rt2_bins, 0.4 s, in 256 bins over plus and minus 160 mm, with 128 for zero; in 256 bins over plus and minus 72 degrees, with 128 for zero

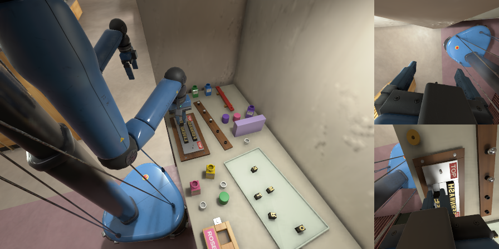R 341 -73 66, 0 -1 -100, 94 -35 0, 17. L 300 330 142, 1 1 -100, -56 -83 -1, 94. Base. Camera 91 -536 629, 34 57 -75, 82 -57 -6

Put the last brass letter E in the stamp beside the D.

0 128 131 117 128 128 128 255 128 128 128 128 128 128 0 128 128 128
